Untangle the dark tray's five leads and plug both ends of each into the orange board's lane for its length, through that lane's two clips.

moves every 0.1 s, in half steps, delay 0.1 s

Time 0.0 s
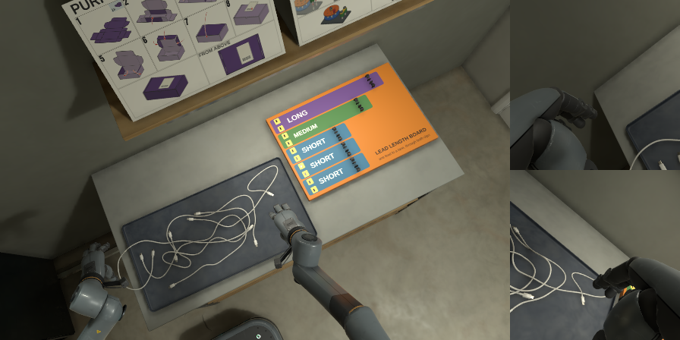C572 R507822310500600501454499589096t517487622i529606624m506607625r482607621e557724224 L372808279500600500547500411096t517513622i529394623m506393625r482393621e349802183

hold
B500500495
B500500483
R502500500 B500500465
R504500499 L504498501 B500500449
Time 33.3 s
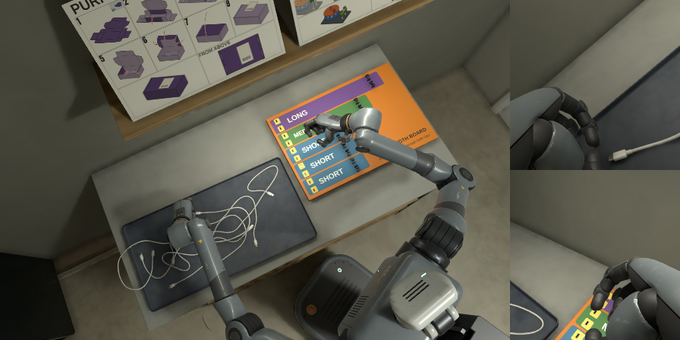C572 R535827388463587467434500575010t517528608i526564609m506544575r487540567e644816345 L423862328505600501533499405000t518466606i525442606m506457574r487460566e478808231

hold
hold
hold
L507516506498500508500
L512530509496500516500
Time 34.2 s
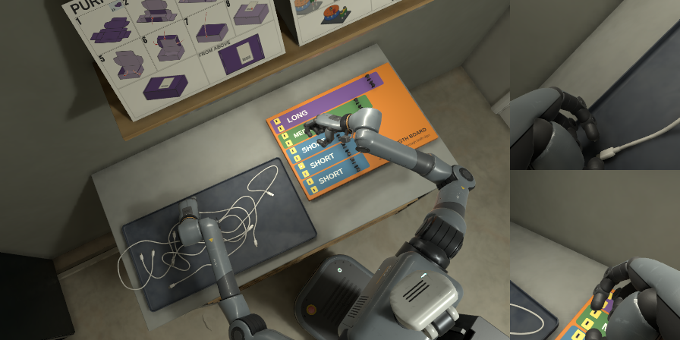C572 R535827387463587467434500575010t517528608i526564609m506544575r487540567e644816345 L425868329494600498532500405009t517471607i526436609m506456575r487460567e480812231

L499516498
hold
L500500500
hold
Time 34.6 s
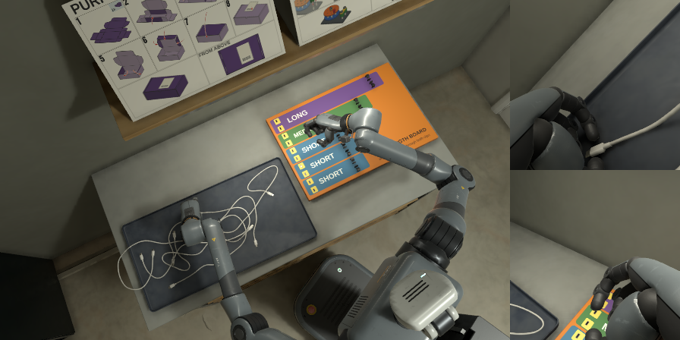C572 R534827387463587467434500575010t517528608i526564609m506544575r487540567e644816345 L425872329493600498532500405009t517471607i526436609m506456575r487460567e481813232

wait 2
Lt500498500i500502500
Lt500495500i500505500
hold
Li500505500
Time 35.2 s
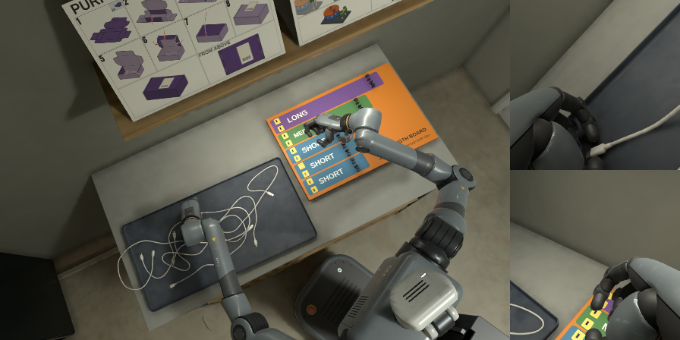C572 R535827387463587467434500575010t517528608i526564609m506544575r487540567e644816345 L425872329493600498532500405006t517470607i525438609m506456575r487460567e481813232

Li500505500
Lt500499500i500505500
Lt500498500i500501500
L500502498t501498498i500503498m500500499r500500499
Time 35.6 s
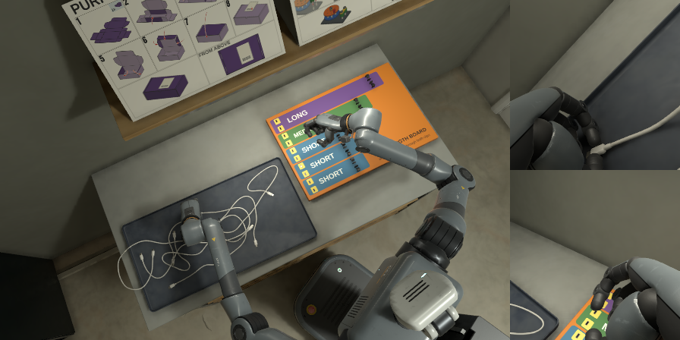C572 R535827387463587467434500575010t517528608i526564609m506544575r487540567e644816345 L425872329493600498532500405001t517467608i525443609m506456575r487460567e481813232

Lt501494497i500506496m500500497r500500497
L500502500t501490495i499510494
Lt501491496i499508495m500500497r500500497
Lt502490496i499510495m500500497r500500497
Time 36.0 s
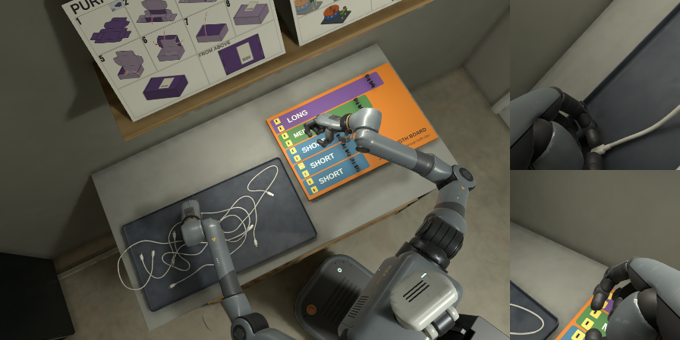C572 R535827387463587467434500575010t517528608i526564609m506544575r487540567e644816345 L425872329493600498532500405000t517466607i525445608m506456573r487460565e481813232

Lt502491497i499511494m500500497r500500497
Lm500500497r500500497
Lm500500497r500500497
hold
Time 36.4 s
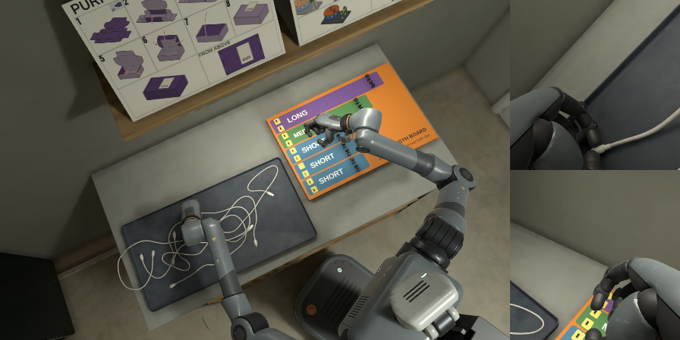C572 R535826387463587467434500575010t517528608i526564609m506544575r487540567e644816345 L425872329493600498532501405000t517464605i525444609m506456569r487460561e481813232

Li499511492m500500497r500499497
L500498500
L500478500m500500497
L499458498t502493498m500499498r500499499
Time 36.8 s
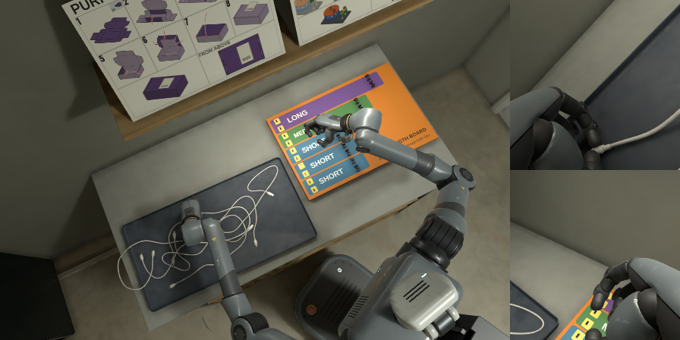C572 R535827387463587467434500575010t517528608i526564609m506544575r487540567e644816345 L425872330493600498532500405000t516463605i525444610m506456566r487459558e481813232

L501444496
L503436495500502502500
L511424490499510512500
L516412483498518524500
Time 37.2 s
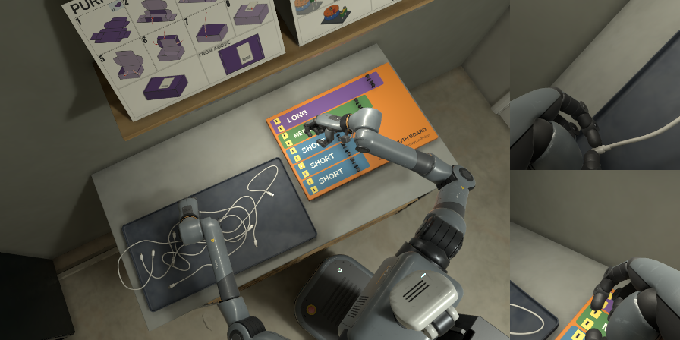C572 R535827387463587467434500575010t517528608i526564609m506544575r487540567e644816345 L425860329492600498532501405000t516463605i525444610m506455564r487458557e479811229

L524396475498524533500
L528382470498528536500
L528378468497530538500
L530376468497530538500i499512491r500499499
